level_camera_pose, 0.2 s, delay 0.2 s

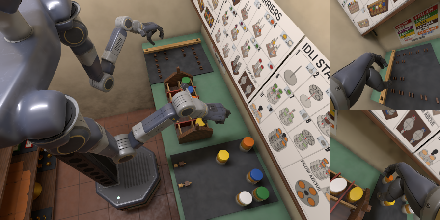R 162 746 410, 14 99 3, 96 -14 23, 58, tips 15 10 124, 24 84 125, 6 83 125, -10 40 66, -22 39 60. L -93 752 945, 25 96 10, -72 25 -65, 45, tips 15 -17 124, 24 -77 125, 6 -77 125, -10 -41 66, -22 -39 59. Base. Camera 944, -5 85 52, 100 6 0
R541686353514599503596486523058t500500500i500500500m500500500r500500500l500500500 L477688486525596510428525435045t500500500i500500500m500500500r500500500l500500500 B500500500

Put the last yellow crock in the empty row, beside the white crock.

R548692331514599504596486524058
